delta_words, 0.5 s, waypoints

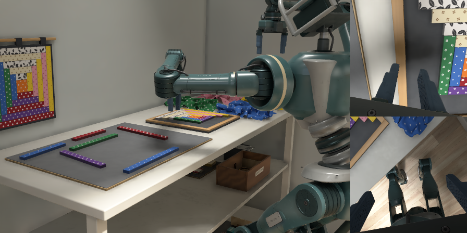R 395 108 1693, 0 100 0, 89 0 45, 110. L 0 342 1645, 0 100 0, 73 0 69, 30. Base. Camera 419, 0 22 97, 100 -1 0

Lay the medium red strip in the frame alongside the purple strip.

R right 0 L left 149 up 1 near 139 cw 35 B500500500
